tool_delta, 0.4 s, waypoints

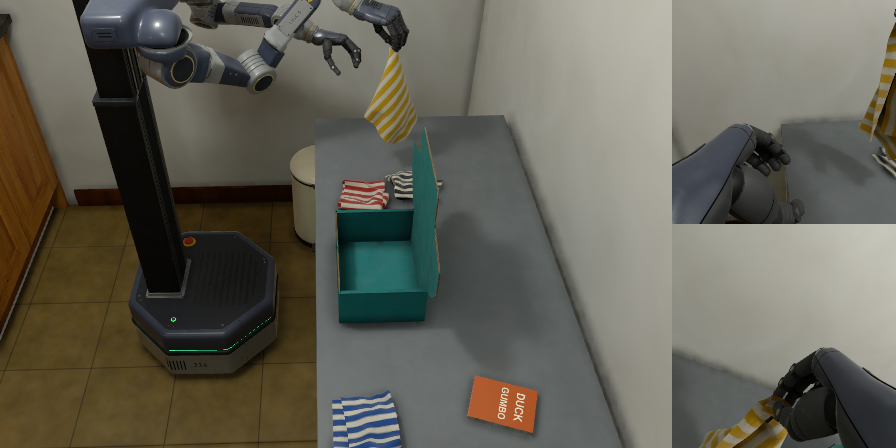R 149 881 1597, 36 93 -11, 89 -37 -26, 0, tips 16 44 122, 21 58 125, 4 58 124, -13 55 122, -28 57 109. L 26 1071 1802, 38 74 -56, -92 29 -25, 43, tips 15 -18 124, 21 -76 125, 4 -76 125, -12 -76 122, -27 -78 109. Base. Camera 2044, 0 69 72, 100 0 0

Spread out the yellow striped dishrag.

R493499500500496510501t500505498i500495498m500499499r500500500l500500500 L529495517513516480501t500500500i500500500m500500500r500500500l500500500 B500500500
